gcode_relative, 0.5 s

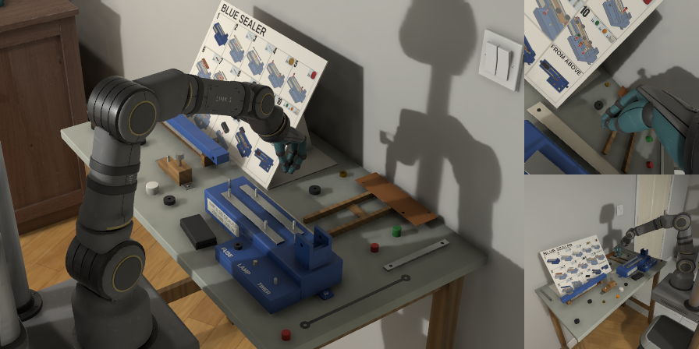R 508 129 101, -4 6 -100, 100 5 -4, 0, tips 12 37 105, 18 44 106, 3 43 105. Base. Camera -328 -1074 1018, 46 71 -54, 84 -54 0

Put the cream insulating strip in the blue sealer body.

G91 G1 X3.2 Y-8.5 Z-28.1 A14.5 B12.6 C4.8 S0.0
